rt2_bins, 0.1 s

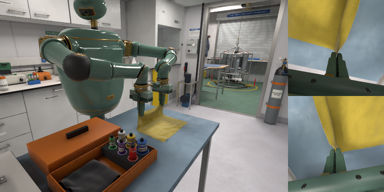R 392 -19 78, -1 0 -100, 100 -2 -1, 2. L 394 176 75, 1 0 -100, -100 -1 -1, 2. Base. Camera 853 -594 391, -58 76 -29, 79 61 0

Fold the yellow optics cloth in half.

0 142 128 133 128 128 128 253 142 128 133 128 128 128 254 128 128 128
